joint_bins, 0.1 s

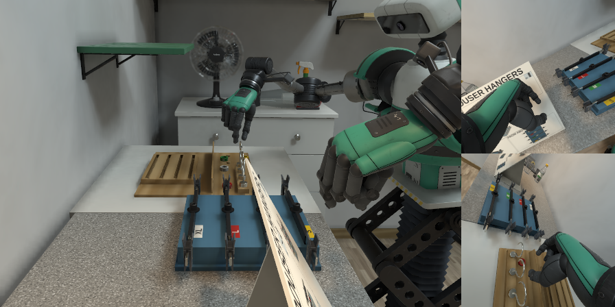R joints 68 53 -52 114 83 -68 -6, 479 -99 146, 9 6 -99, 50 86 9, 21, tips 15 21 125, 15 72 126, 7 43 74, -10 41 66, -21 39 59. L joints 97 111 -74 109 110 -68 1, 381 476 218, 3 -25 -97, -100 2 -4, 12, tips 15 -28 124, 15 -66 125, 7 -43 74, -10 -41 66, -21 -40 59. Torso joints 273. Base. Camera 553 926 421, -4 -95 -30, -100 4 2

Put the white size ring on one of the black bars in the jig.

124 131 130 119 137 126 100 57 128 128 128 128 128 128 128 128 128 128 128 128 128 128 128 128 128 128 128 128 128 128 33 128 128 128 128 128 128 128 128 128 128 128 128 128 128 128 128 128 128 128
